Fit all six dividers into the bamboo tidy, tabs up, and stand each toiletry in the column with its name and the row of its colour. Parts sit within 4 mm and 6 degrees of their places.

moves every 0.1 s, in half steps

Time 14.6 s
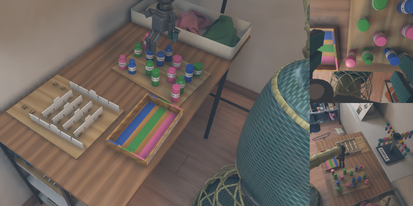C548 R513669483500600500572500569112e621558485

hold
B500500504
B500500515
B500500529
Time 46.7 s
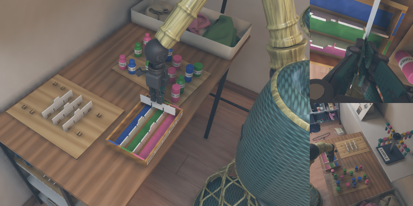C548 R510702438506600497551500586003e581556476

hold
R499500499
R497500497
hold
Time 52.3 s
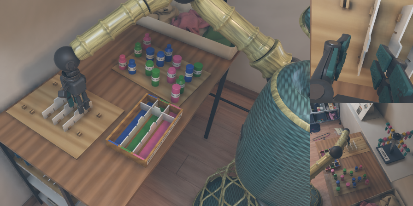C548 R429707431500600500418500557046e529606483

R483502495500490500500
hold
R499498501
hold
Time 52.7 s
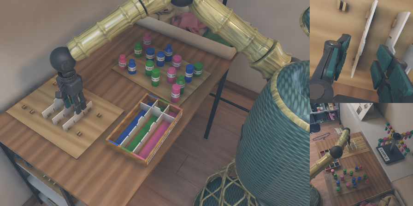C548 R427707431500600500416500554046e527607482

hold
hold
hold
R501498501
R503498503
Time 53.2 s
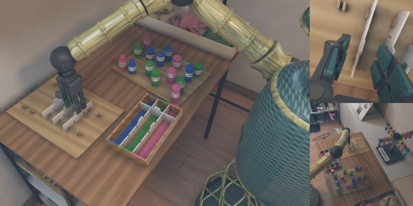C548 R427707431500600500416500554046e528607482

hold
hold
hold
R499510499500500500469
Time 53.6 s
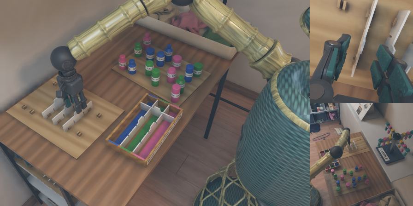C548 R427707431500600500416500554046e528607483

R499520499
R499530499e492516503
R500532500e492518503
R500528500e493514502
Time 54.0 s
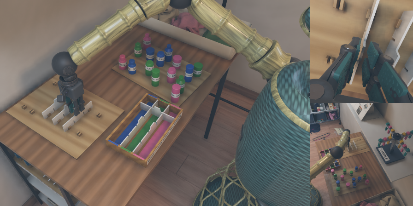C548 R427713431500600500416500554015e526610483

R500518500e496508499
R500508497e497504497
Re499502499
hold
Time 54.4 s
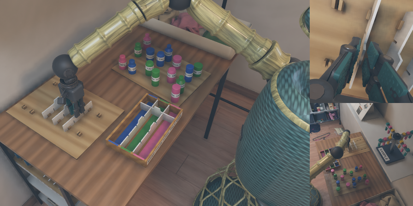C548 R427715431500600500416500554015e526611483

R500498500501500501485
hold
R500500500500500500500
R500500500
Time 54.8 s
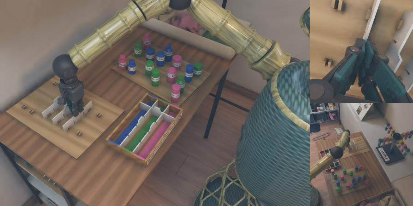C548 R427715431500600500416500554003e526611482

hold
hold
R500486500
R503470500
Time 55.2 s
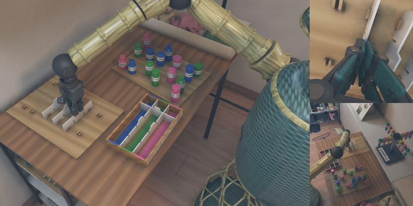C548 R427713431500600500416500554003e526611482

R510450498500506500500
R520442497500512500500
R538454498500522500500e530458512
R558476497500532500500
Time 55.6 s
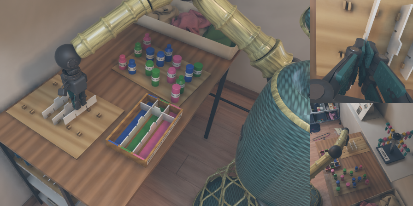C548 R433703431499600500423499564003e531603483

R564488497499536499500
R565490495500538497500
R565492495500538497500
R565494495501536499500e538454500
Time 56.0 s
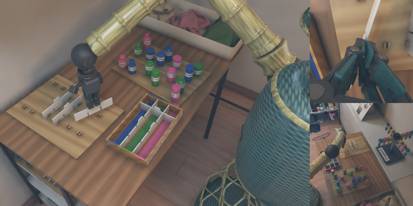C548 R447702430499600500444500583003e540591484

R566492497500538500500
R565492495499538499500
R565490495499538499500
R565492495501538499500
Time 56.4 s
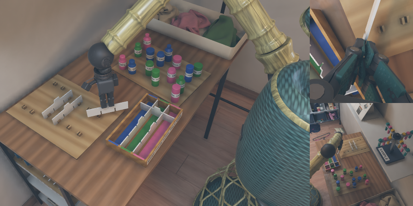C548 R461700429499600500471500596003e549581483

R565492495501536499500e541458486
R564492494499536499500
R564492497499538499500
R565492495501538499500
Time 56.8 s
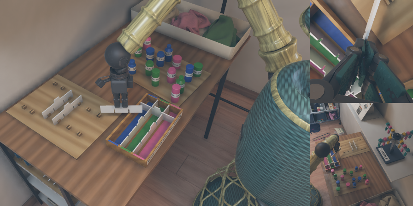C548 R476698428499600500499500600003e558571479

R566492494501536499500
R565492493499538499500
R564492497499538499500e548464479
R564492497501536499500e547464476
